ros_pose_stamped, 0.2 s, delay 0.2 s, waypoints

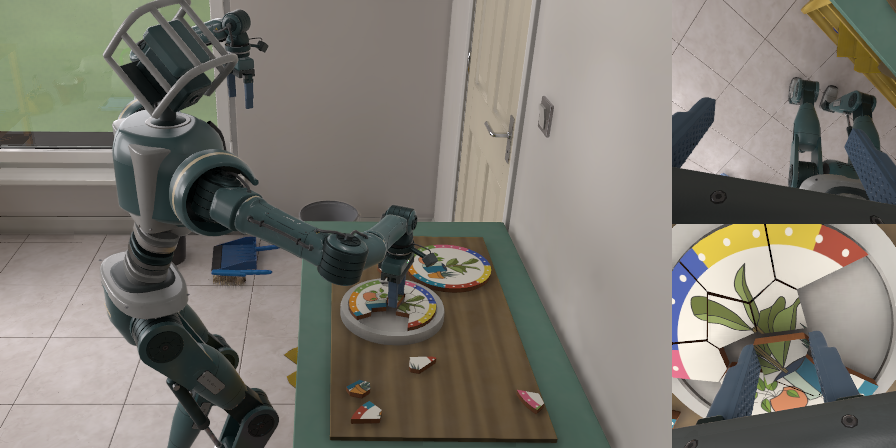R 444 -337 69, 0 -1 -100, -80 -61 0, 42. L 329 301 399, 0 -1 -100, 0 -100 1, 110. Base. Camera -418 -1526 1033, 45 77 -47, 87 -50 1
right_pose: {position: {x: 0.4442, y: -0.3373, z: 0.0691}, orientation: {x: 0.896, y: -0.444, z: 0.003, w: 0.002}}
right_gripper: {position: 0.0419}
left_pose: {position: {x: 0.3290, y: 0.3008, z: 0.3988}, orientation: {x: 1.000, y: 0.000, z: 0.001, w: 0.004}}
left_gripper: {position: 0.1100}
base: {forward: 0.0000, left: 0.0000, turn_left: 0.000}

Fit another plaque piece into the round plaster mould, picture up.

right_pose: {position: {x: 0.4416, y: -0.3390, z: 0.0662}, orientation: {x: 0.896, y: -0.443, z: 0.003, w: 0.002}}
right_gripper: {position: 0.0340}
left_pose: {position: {x: 0.3289, y: 0.3004, z: 0.3981}, orientation: {x: 1.000, y: 0.000, z: 0.001, w: 0.000}}
